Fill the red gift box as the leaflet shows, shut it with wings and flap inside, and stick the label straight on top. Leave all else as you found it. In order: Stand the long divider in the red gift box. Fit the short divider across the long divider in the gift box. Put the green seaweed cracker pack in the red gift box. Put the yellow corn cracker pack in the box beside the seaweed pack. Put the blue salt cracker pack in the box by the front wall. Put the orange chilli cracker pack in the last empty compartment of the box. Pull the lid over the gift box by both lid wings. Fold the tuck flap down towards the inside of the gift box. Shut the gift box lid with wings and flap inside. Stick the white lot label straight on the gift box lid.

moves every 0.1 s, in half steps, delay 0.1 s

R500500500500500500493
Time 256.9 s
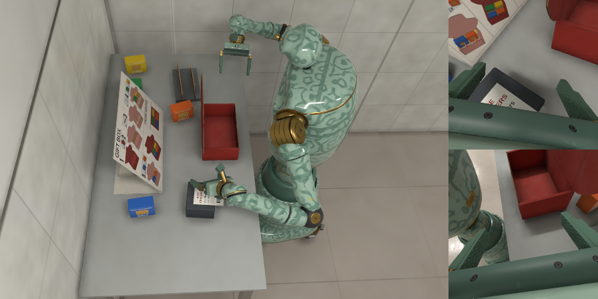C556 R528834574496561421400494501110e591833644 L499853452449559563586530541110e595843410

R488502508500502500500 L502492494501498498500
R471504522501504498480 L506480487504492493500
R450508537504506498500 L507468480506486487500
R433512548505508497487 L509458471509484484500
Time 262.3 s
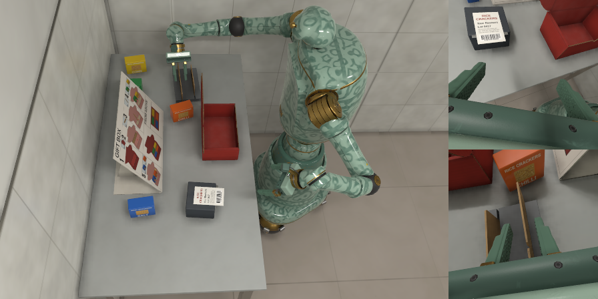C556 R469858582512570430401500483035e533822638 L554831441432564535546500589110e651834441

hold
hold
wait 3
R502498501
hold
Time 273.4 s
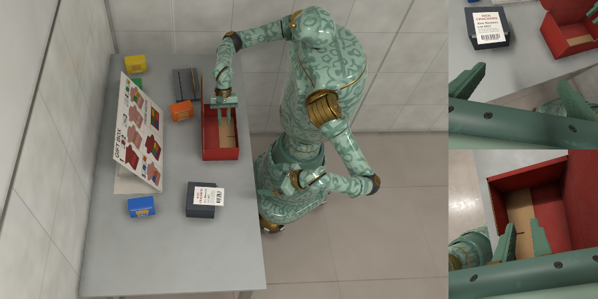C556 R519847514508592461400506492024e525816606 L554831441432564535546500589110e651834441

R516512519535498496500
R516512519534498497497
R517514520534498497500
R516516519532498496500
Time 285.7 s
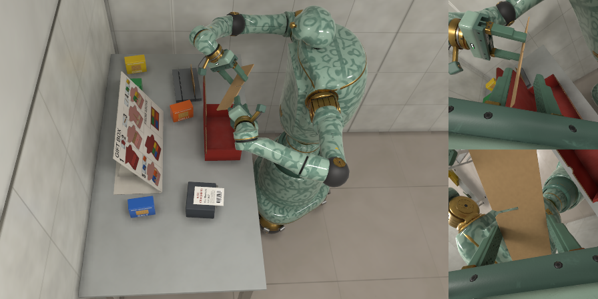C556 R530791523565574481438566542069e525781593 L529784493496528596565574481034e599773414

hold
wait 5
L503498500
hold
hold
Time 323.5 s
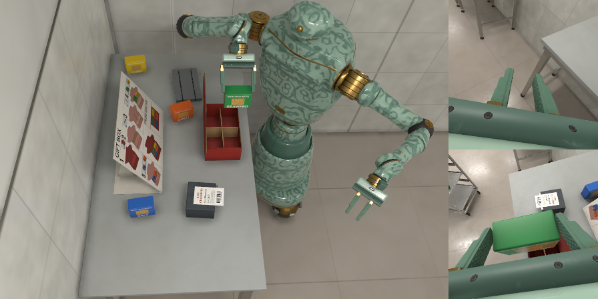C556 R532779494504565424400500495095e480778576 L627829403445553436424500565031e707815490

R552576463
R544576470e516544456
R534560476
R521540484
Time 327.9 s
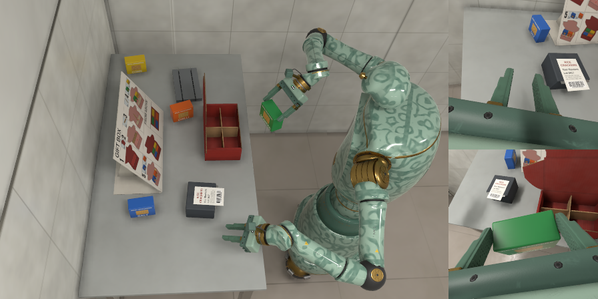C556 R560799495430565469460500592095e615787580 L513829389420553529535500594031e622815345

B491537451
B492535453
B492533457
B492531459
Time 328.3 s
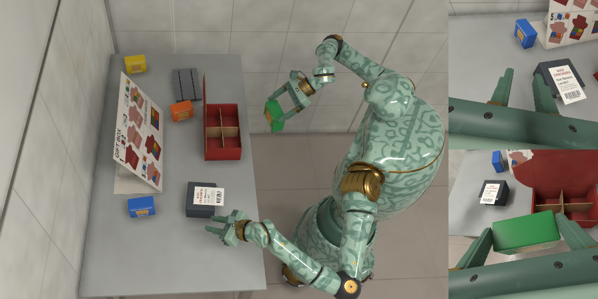C556 R562799495426565480474501597095e629787571 L500829397425553541548500588031e602815338

B493528463
B493526466
B493523469
B494520472
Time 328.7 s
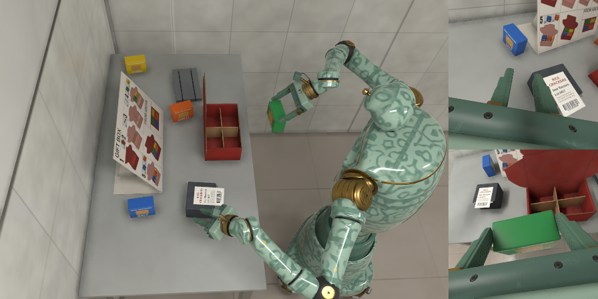C556 R564799495425565488485500599095e638787563 L492829404430553549557500582031e587815334

B495518476
B496515480
B497512484
B498509488
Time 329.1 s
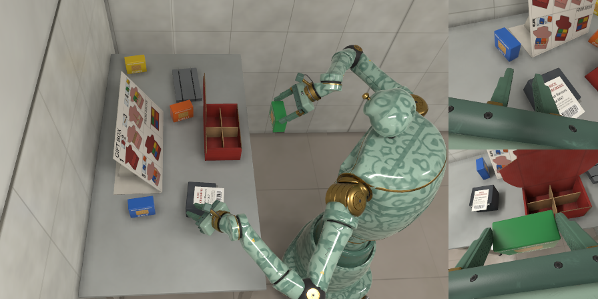C556 R565799494424565493491500600095e644787558 L487829409433553553562500578031e577815333

B498506492
B499503496
hold
hold
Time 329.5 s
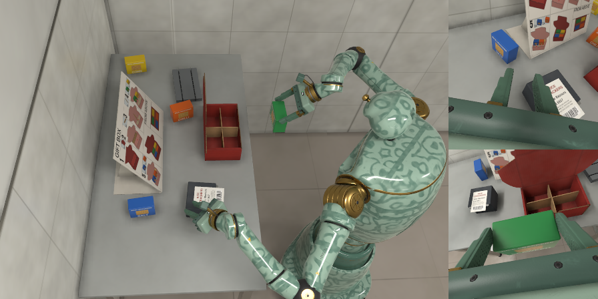C556 R565799494424565494493500600095e645787556 L486829410434553554564500577031e575815332

R484512507
R464524511
R446536517
R435544521
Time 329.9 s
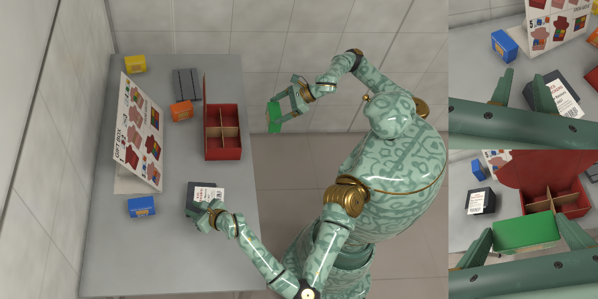C556 R558804497424565494493501600095e643791555 L486829410434553554564500577031e575815332

R428550523
R425550523502502501500
R425550523
R427550524
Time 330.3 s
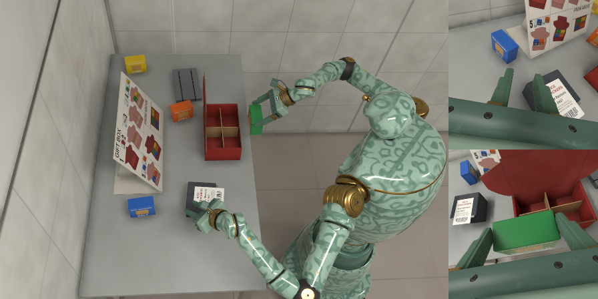C556 R541815502424565495493500600095e637799550 L486829410434553554564500577031e575815332

R427552524
R427550524
R431548522500502503500
R439542519
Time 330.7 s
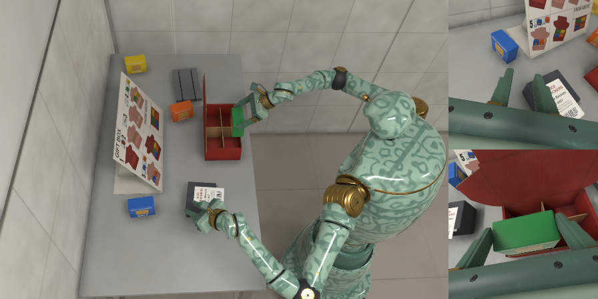C556 R524827507424565495494500600095e630806543 L486829410434553554564500577031e575815332

R454530514
R470520511
R485508505
hold
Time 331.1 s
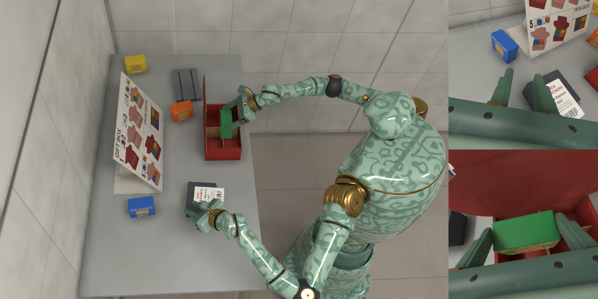C556 R516832509424564495494500600095e626808537 L486829410434553554564500577031e575815332

hold
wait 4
R504498498
hold
hold
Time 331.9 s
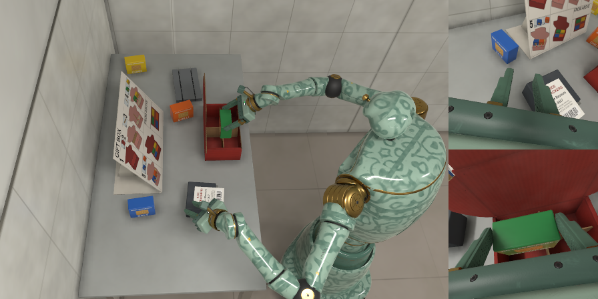C556 R517832509423564495494500600095e627808538 L486829410434553554564500577031e575815332

hold
R482500490
R463504479
R455510475
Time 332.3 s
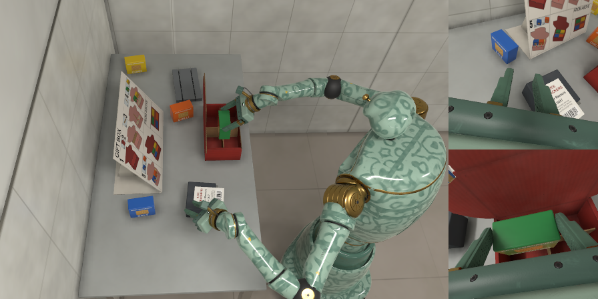C556 R513833507424564495494500600095e623808533 L486829410434553554564500577031e575815332

R458516475
R475526484
R492538494
R500544500
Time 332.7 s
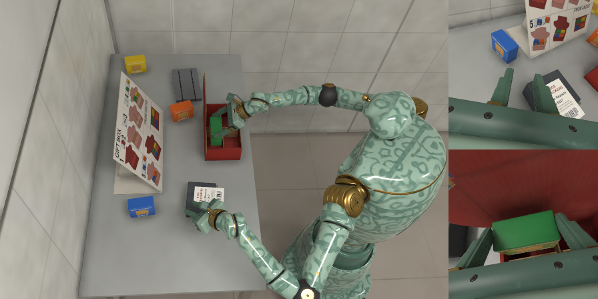C556 R507839503424564495494500600095e619809525 L486829410434553554564500577031e575815332

R500542500
R502540501501500498500
R503534503
R502526504
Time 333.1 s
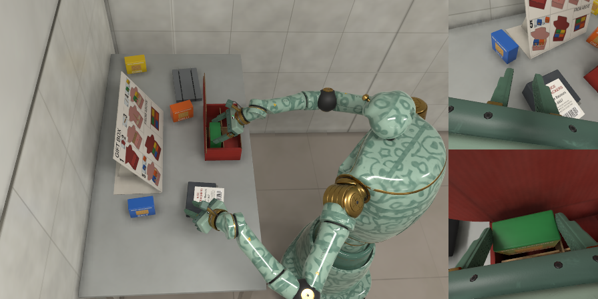C556 R506848503424565495494500600095e620814523 L486829410434553554564500577031e575815332

R502518507
R502508504
R502502501
hold
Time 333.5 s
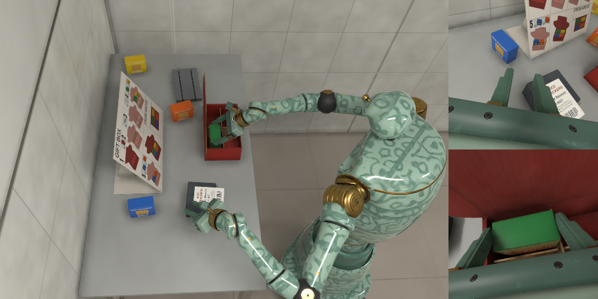C556 R506851504424565495494500600095e620815523 L486829410434553554564500577031e575815332

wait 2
R500502500
R500506500
R503510500
R503510500
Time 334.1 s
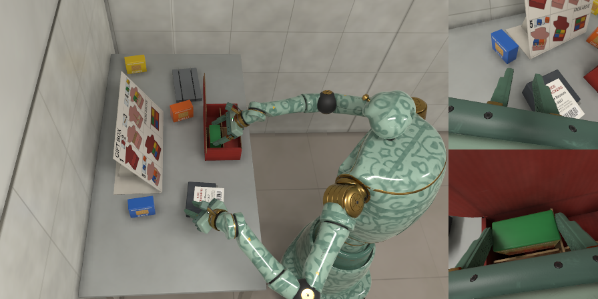C556 R506852504424565495494500600095e620816522 L486829410434553554564500577031e575815332

R502508501500500503500
R501508498
R501508498
hold
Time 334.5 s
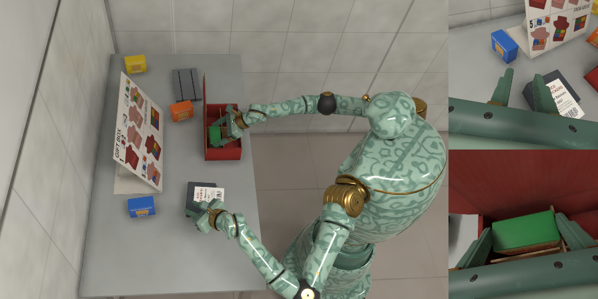C556 R506854504423564495494500600095e620817522 L486829410434553554564500577031e575815332

R503502500
hold
hold
R502502501498502499510
R502502501498502499504
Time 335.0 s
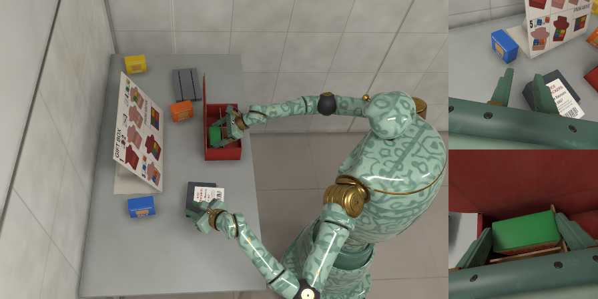C556 R506855504423563496494499600095e620818522 L486829410434553554564500577031e575815332

hold
hold
hold
hold
R500480500
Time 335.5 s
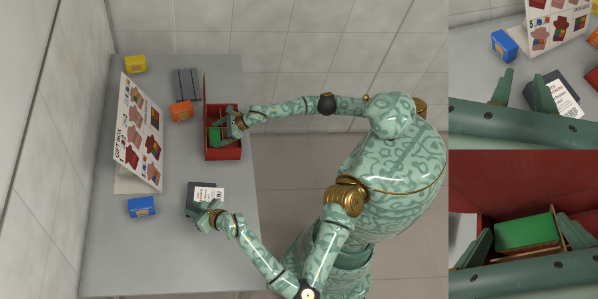C556 R506855504423563496494499600099e620818522 L486829410434553554564500577031e575815332

R500456500
R506438500
R511430499
R523430501499504502500
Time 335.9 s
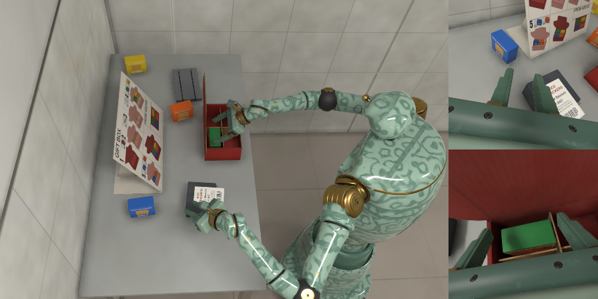C556 R508843504423564496494499600099e620812526 L486829410434553554564500577031e575815332

R531432500497506500500
R530446502
R520464501500502500500
R510482501
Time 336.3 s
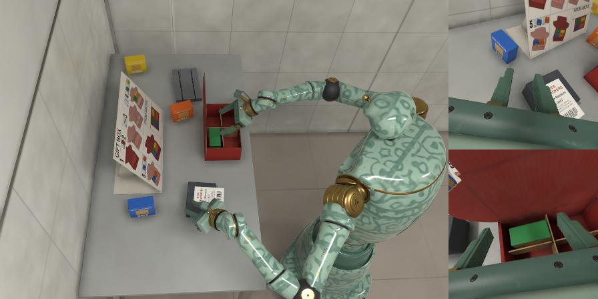C556 R514831505423563498498501600099e623807533 L486829410434553554564500577031e575815332

hold
hold
hold
R501500498
R502502494496498502500
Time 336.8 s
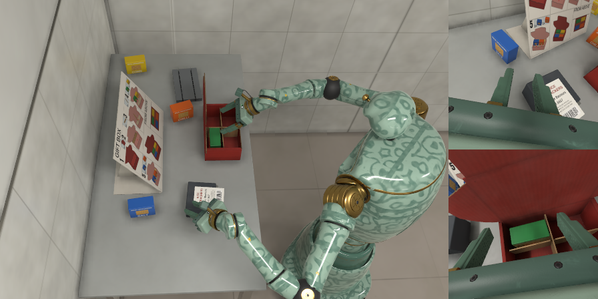C556 R514831505423563498498500600099e624807534 L486829410434553554564500577031e575815332

R505504488492492503500
R504506483486486504500
R507508480481484507500
R510504477476482513500
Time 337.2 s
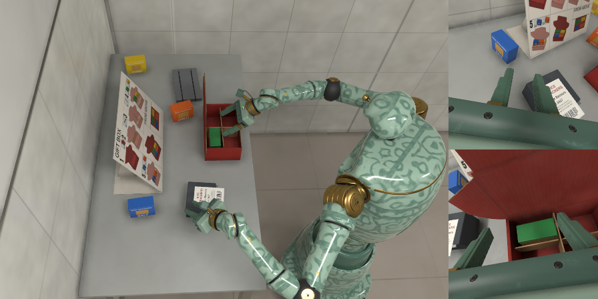C556 R515832501421560485489510599099e626811535 L486829410434553554564500577031e575815332

R512498476472478518500
R513490488466480524500
R516478500461486533500
R520468523461494540500e552566513
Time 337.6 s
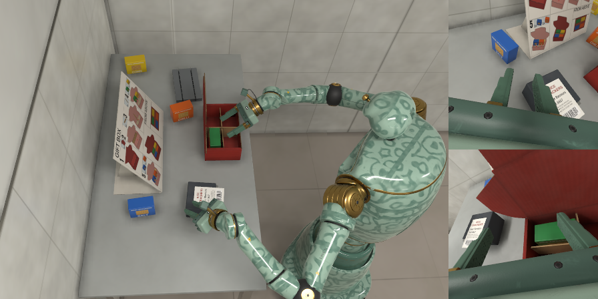C556 R518830498416538460471531591099e633824538 L486829410434553554564500577031e575815332

R524462552461506546500e559566514
R531462587460518547500e567570507
R542470623463532547500e575572504
R558484657466548542500e584570498
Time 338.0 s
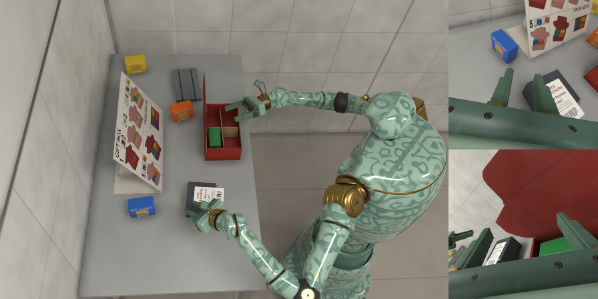C556 R524822517406496467469547583099e648839540 L486829410434553554564500577031e575815332

R577506687470560535500e590568493
R600530706474572525500e597562488
R626560716478580510500e601556484
R651584711481582497500e602548479
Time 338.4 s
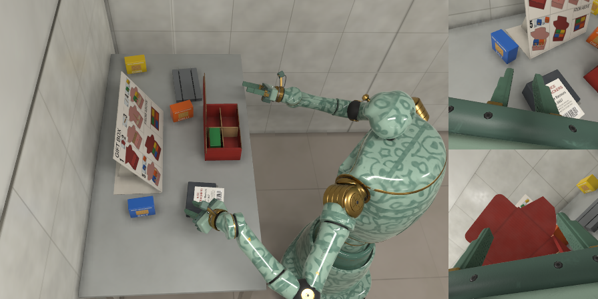C556 R545829561405477520502560580099e669851540 L486829410434553554564500577031e575815332

R674604693482582484500e602538476
R689616670482580472500e600526475
R700622642483572459500e595516476
R703622610481564452500e590508477
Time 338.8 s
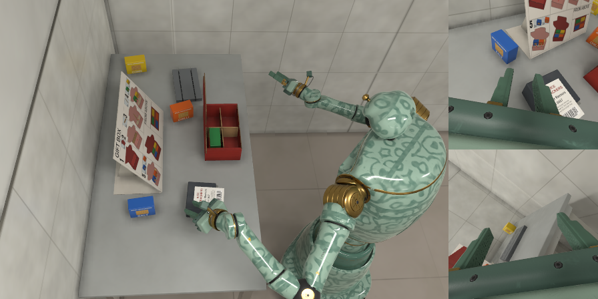C556 R585854600430500571556563554099e692857535 L486829410434553554564500577031e575815332

R701614579479554448500e586500479
R691600553479544445500e579494481
R678586531479536445500e571490484
R657570513478528449500e561486487
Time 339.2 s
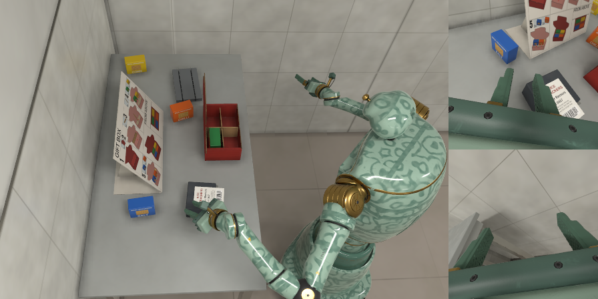C556 R627877614465535587590538521099e711855532 L487829410434553554564500577031e575815332

R635556502478520455500e552484489
R615542495480514459500e545484491
R594532491480510465500e535486493
R573522489484506473500e527488496
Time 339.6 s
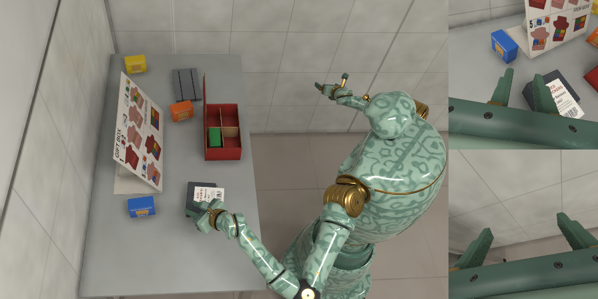C556 R653888613488555583599510507099e722851530 L487829410434553554564500577031e575815332

R553514490488504480500e520492496
R532508493493502486500
R513502498
R503500500
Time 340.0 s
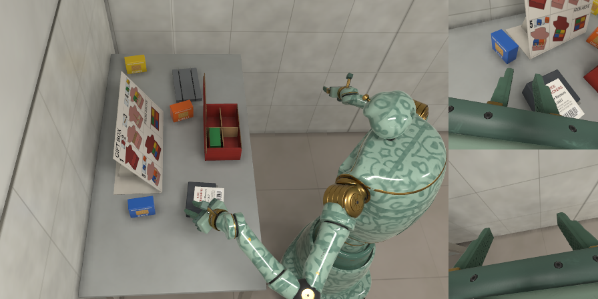C556 R661890612495561579600500506099e725850529 L486828410434553554564500577031e575815332

hold
hold
R500474500500500500503
R498446499498500499506
R498424499
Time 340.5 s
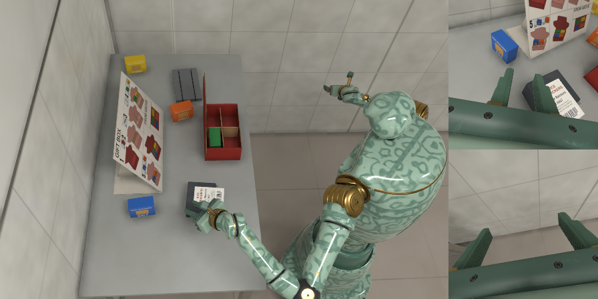C556 R661884612495561579600500506105e726849530 L486829410434553554564500577031e575815332

R499406502500500500504
R499402502e499488517
R499410502e491492516
R500430500
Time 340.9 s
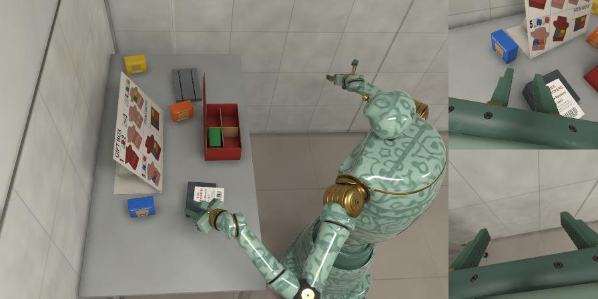C556 R661864612495561579600500506109e726846534 L486829410434553554564500577031e575814332

R500452500
R500476500
hold
hold
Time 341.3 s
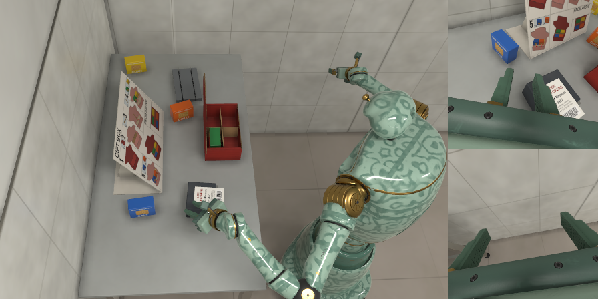C556 R661857612496561579600500506109e725845536 L486829410434553554564500577031e575814332

hold
B501500501
B503498505
B506494511
B509491516
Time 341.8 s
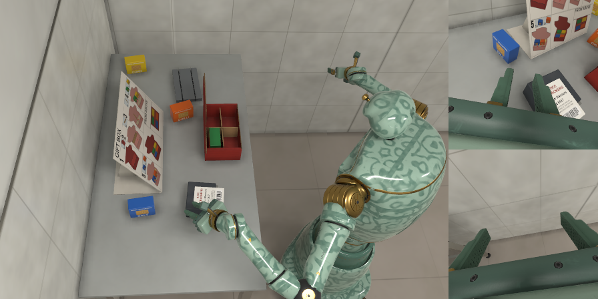C556 R657857613494561579600500507109e723845539 L487829408433553553562500578031e577814333

B512489521
B515486527
B518483532
B521481537
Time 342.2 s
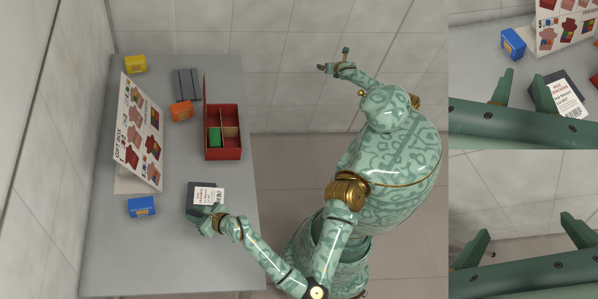C556 R642857621488561578599500515109e713845552 L488829403429553547556500583031e584814335

B524479542
B527477546
B528475549
B530474552
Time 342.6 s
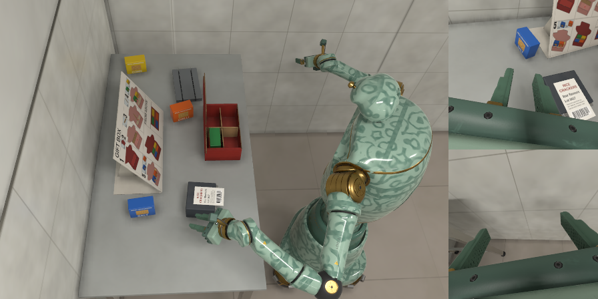C556 R613857632477561576596500529109e693845573 L491829395423553537543500590031e596814340

B532473555
B533471557
B534470559
B535470560
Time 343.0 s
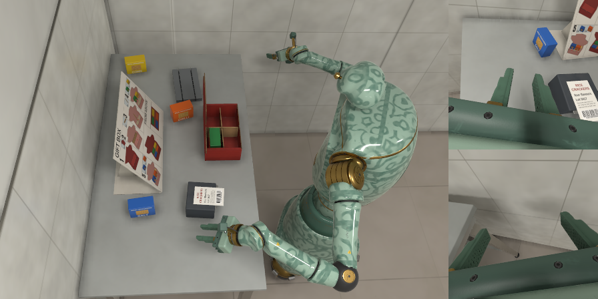C556 R575857639464561571589500546109e664845596 L497828384418553523527500596031e610814349

B536469561
B536469562
B536470561
B535470560
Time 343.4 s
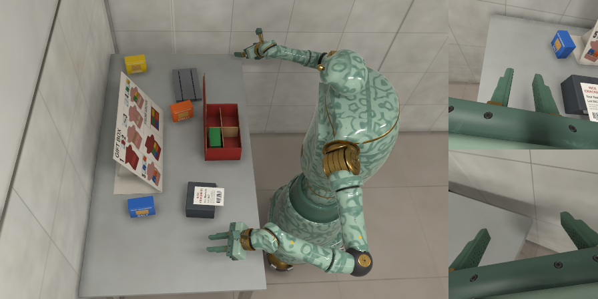C556 R533857640451561562579500562109e629845614 L505828375415553507508500600031e623814361

B534471559
B533472557
B532472554
B530474551
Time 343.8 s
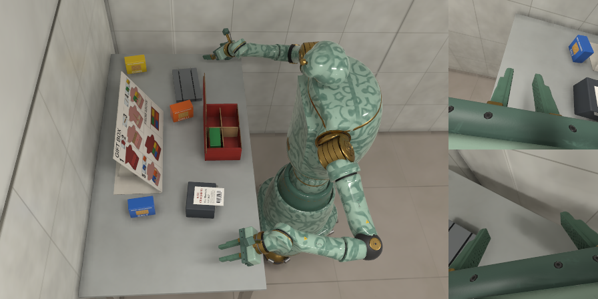C556 R495857633441561553567500575109e594845624 L515829367415553492490500600031e632814375

B528476548
B526477545
B523479541
B520482536
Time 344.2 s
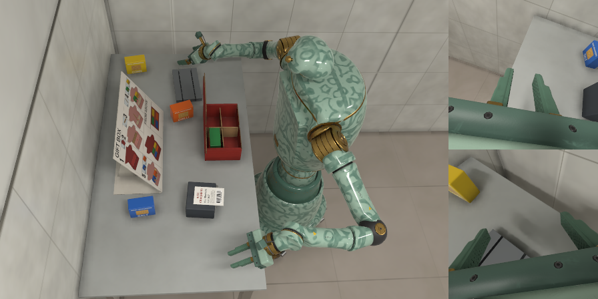C556 R466858623434561544555500583109e565845628 L523829362417553480476500597031e638814386

B518484531
B515486526
B512489520
B509492515
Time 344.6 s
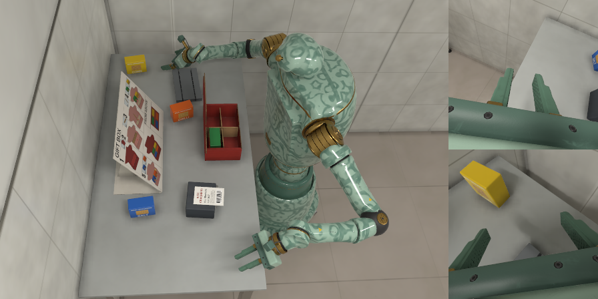C556 R450858615431561538548500587109e548845629 L528829360419553473469500595031e641814394

B505495510
hold
hold
hold
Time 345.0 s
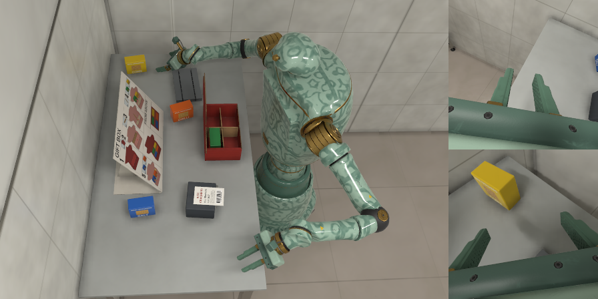C556 R447857613430561537547500588109e545845628 L529828359420553472467500594031e641814395

hold
R490494499498508499500
R479488497497516497500
R468486494495524496500
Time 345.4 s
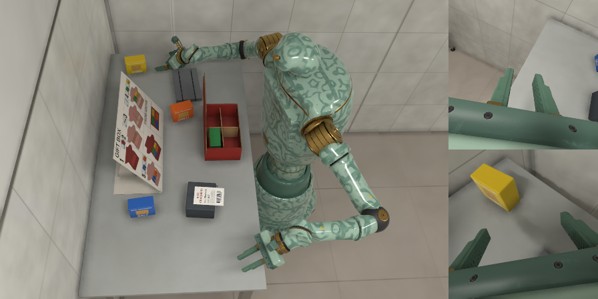C556 R444856613433562540552501585109e540846625 L529828359420553472467500594031e641814395

R463480494494528495500
R460478492494530495500
R460478492493532496500
R458476491493532496500
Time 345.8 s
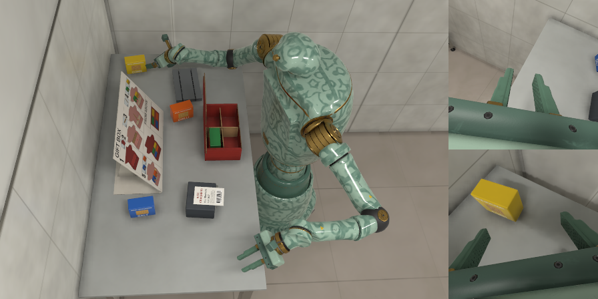C556 R435852611446567551570502571109e523849609 L529829359420553472467500594031e641814395

R459476489495532496500
R459478489495532496500
R459478489493532496500
R459478489493532496500
